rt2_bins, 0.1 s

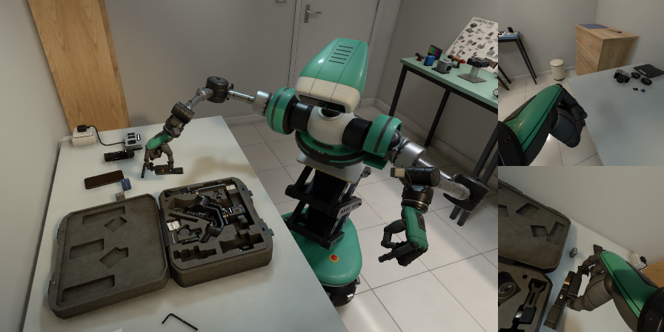R 616 -427 896, 4 7 -100, 66 -75 -2, 45, tips 16 6 125, 16 87 127, 6 45 63, -10 43 56, -22 42 51. L 623 375 982, 47 -39 -79, -64 -77 0, 0, tips 21 -44 80, 17 -48 124, 6 -44 74, -10 -41 66, -22 -39 59. Base. Camera 1239 406 1615, -67 -46 -58, -59 81 2

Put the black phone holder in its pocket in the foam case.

0 140 145 128 137 117 129 176 128 128 128 128 128 128 128 128 128 128 128 128 128 128 128 128 128 128 128 128 128 255 128 128 128 128 128 128 128 128 128 128 128 128 128 128 128 128 128 128
